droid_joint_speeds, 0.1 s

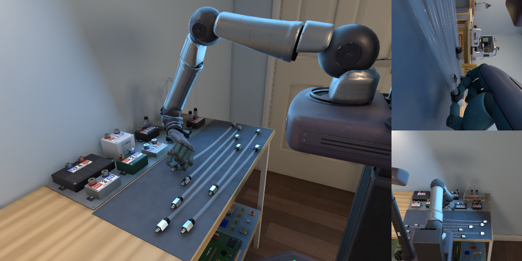R joints -2 80 -11 69 48 93 141, 473 122 23, -1 76 -65, -98 11 14, 5, tips 18 32 107, 18 60 108, 6 44 68, -10 40 61, -21 40 55. Torso joints 755. Base. Camera 85 650 451, 46 -79 -40, -87 -49 -3

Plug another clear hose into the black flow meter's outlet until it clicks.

[0.00, 0.00, 0.00, 0.00, 0.00, 0.00, 0.00, 1.00, 0.000, -0.018, 0.010, 0.005, 0.022, 0.012, 0.000, 0.000, -0.010, 0.000, 0.000, 0.000, -0.003, 0.010, -0.012, 0.000, 0.000, 0.000, 0.00]
